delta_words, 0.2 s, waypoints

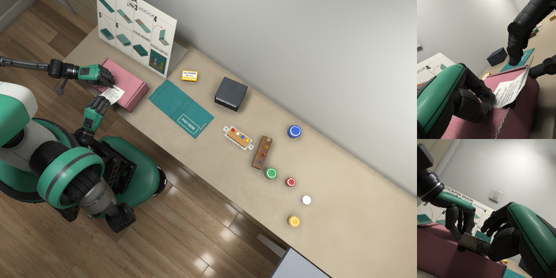R -463 1042 409, 27 48 84, 29 -87 40, 16, tips 15 31 124, 21 63 125, 4 62 125, -13 63 121, -27 65 109. L -441 1076 499, 57 81 -8, -82 57 -3, 0, tips 13 -40 120, 22 -46 124, 3 -50 126, -13 -47 121, -27 -49 109. Base. Camera 1162, 0 97 23, 100 0 0

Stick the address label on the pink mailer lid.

R right 1 away 1t500500500i500500500m500500500r500500500l500500500 L down 7 away 1 tipleft 1t501507503i499503499m500503499l500500501 B500500500
